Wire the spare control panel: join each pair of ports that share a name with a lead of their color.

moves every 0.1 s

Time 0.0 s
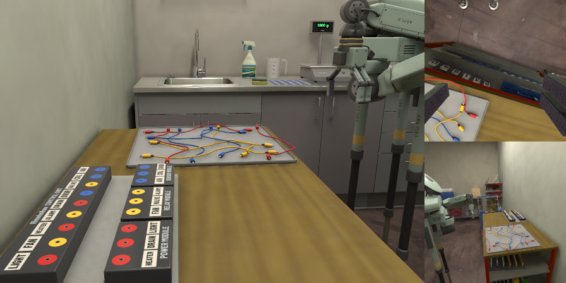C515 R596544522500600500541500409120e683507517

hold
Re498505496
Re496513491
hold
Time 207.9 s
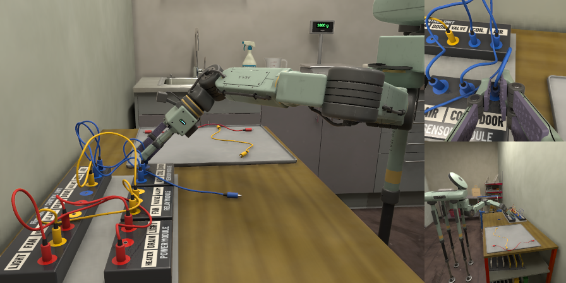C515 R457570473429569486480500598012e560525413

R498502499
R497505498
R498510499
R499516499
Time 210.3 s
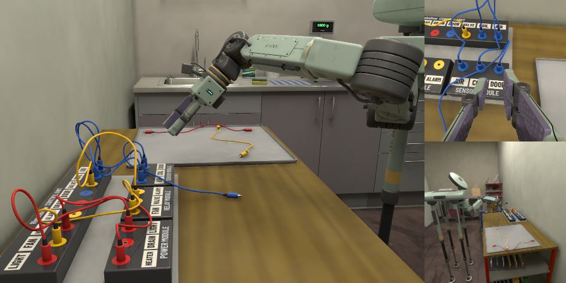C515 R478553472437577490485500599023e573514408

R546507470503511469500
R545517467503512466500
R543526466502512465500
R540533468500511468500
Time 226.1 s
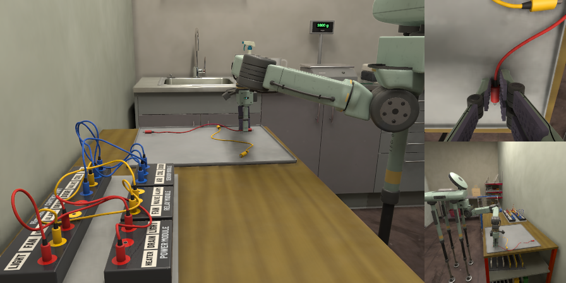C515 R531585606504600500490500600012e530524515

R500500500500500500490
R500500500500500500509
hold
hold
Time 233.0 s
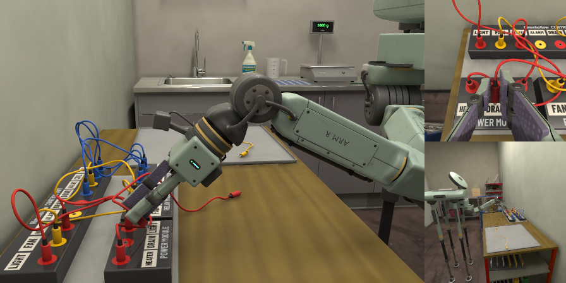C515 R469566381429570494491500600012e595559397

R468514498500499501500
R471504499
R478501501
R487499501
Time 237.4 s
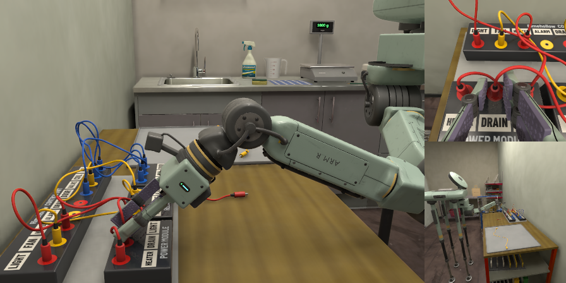C515 R465572382425566493490500600023e594565399

R504494500
R511487501
R521474502
R529465504500500499500
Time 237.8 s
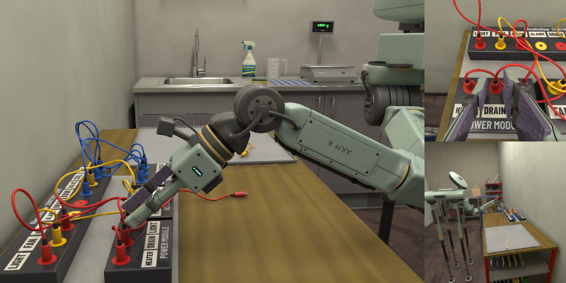C515 R471565382425566493490500599023e597563398

R535461509500500497500
R538462517500500495500
R536474531501499489500
R532489543503499484500
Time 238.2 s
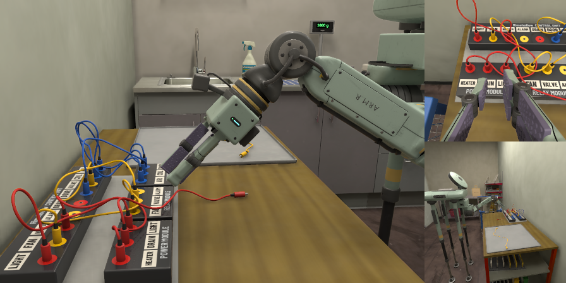C515 R487552391433574492489501599023e605554395

R527502553503498480500
R524510559504498477500
R522513561504498476500
R522513561504498476500e474467504
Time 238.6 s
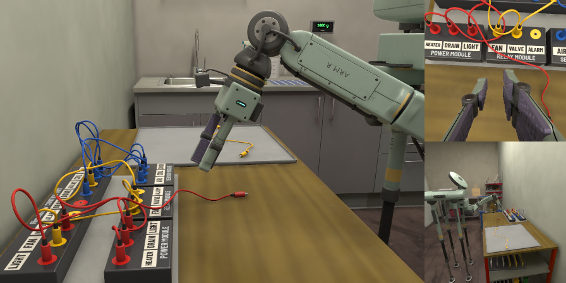C515 R497555415459591494486500599023e600542395

R523512561504497476500e478456506
R523513562504497476500e477449510
R522519558504498478500e477454513
R520527554505498479500e474473512
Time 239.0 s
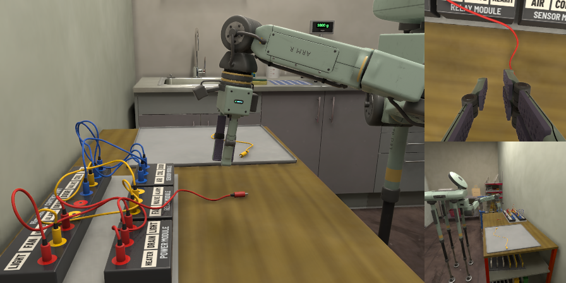C515 R507562440491600497482501598023e591523399

R516536542504498484500e476497507
R510539528503499489500
R506534515
R502523506
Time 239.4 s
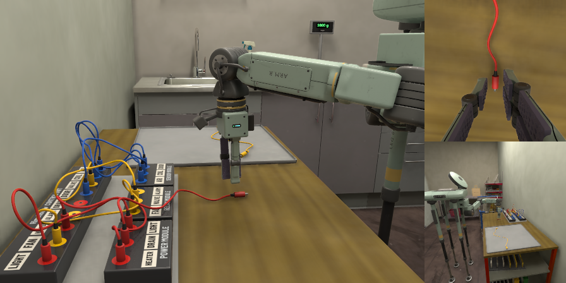C515 R511576450504600500481500598023e583525401

R500511501
R500504500
hold
hold
R500504500e500508500
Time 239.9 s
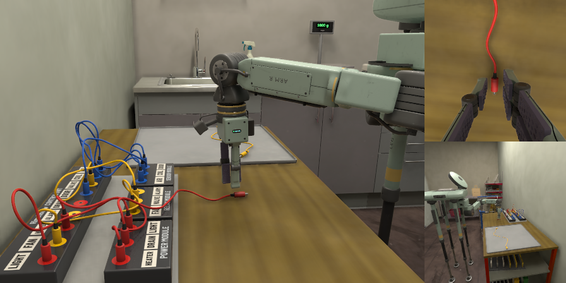C515 R511578450504600501481500598023e583526400

R501509500500501499500e501509499
R501513500500502499500
R500513500500502500500
R500513500500502500500
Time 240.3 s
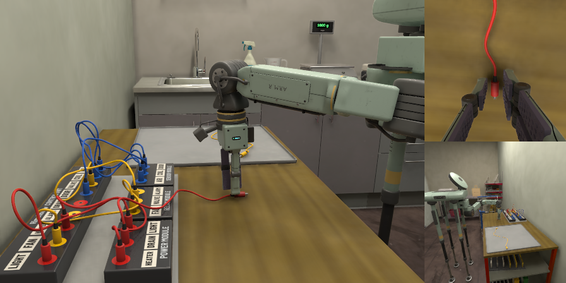C515 R511583450505600501483500599023e583530400

R500510499500501500500
R500506500
hold
hold
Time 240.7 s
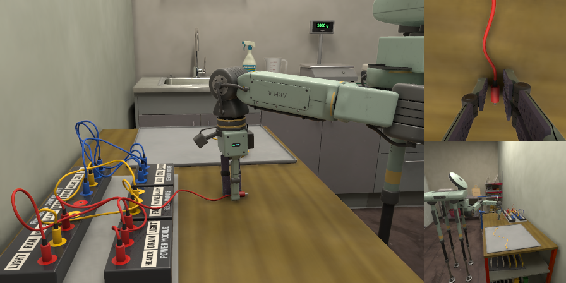C515 R511586450505600501484500599023e583531400

R500500500500500500489
hold
hold
hold
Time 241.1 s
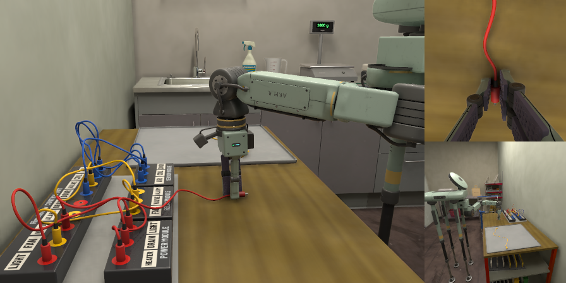C515 R511586450505600501484500599013e583531400

R500500500500500500497
hold
hold
R499493499500500501496
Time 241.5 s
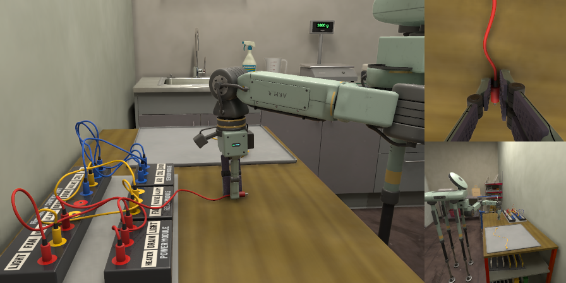C515 R511586450505600501484500599012e583531400

R497485498500500502509
R493470497499500503500
R488458495499501505500
R482450493499501507500
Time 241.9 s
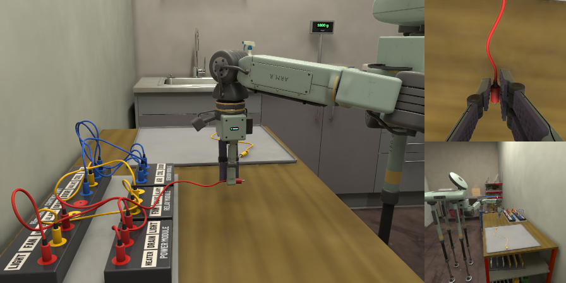C515 R508574449500600500484500599012e584525401

R476447490499501510500
R468451486498501512500
R460457482497501514500
R452464478497501517500
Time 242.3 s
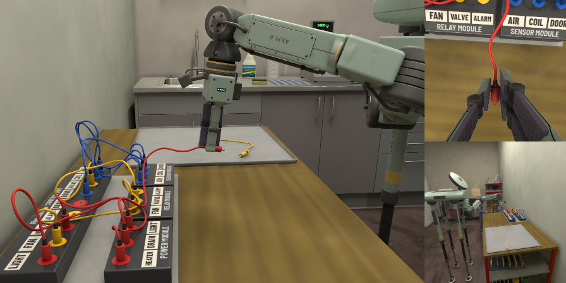C515 R495554443484599498486500599013e582517404

R448472476497502519500
R446480475497502519500
R444483473497501520500
R443485473497501521500
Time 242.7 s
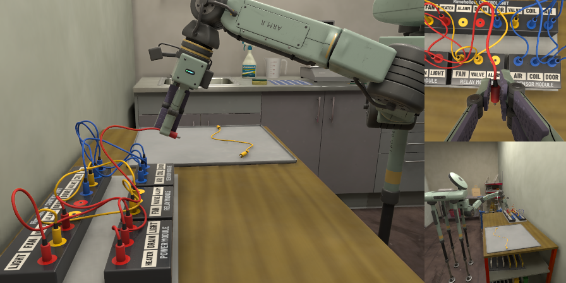C515 R472543433459591495488500599013e577518405

R445486473497501520500
R446492474497501519500
R449501476497501518500
R459517481498501515500
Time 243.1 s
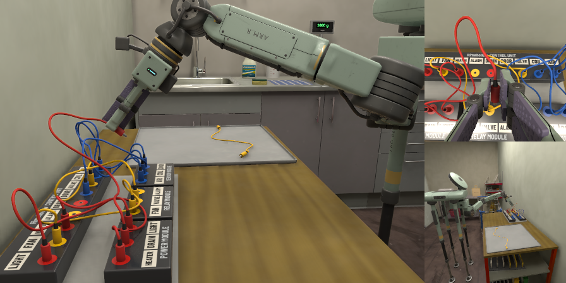C515 R450540423436577494490500599013e572523406

R470531486499501511500e495532496
R481545493499500507500e498534495
R489551497
R491549499
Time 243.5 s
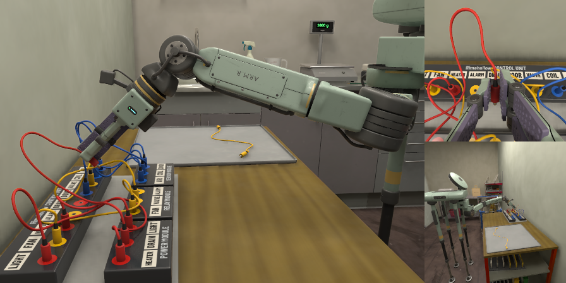C515 R441556419429570493490500600013e570535405

R488541499
R479529499
R473514498
R475505498
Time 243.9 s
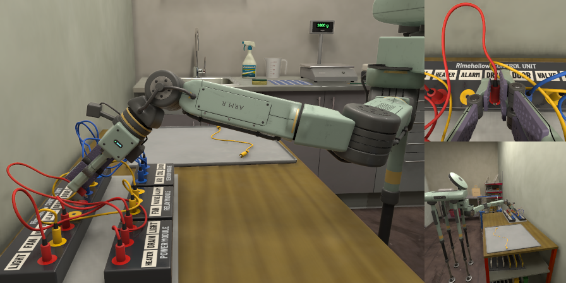C515 R432568418429570493490500600013e564542408

R482502498
R491500499
R497500500
hold
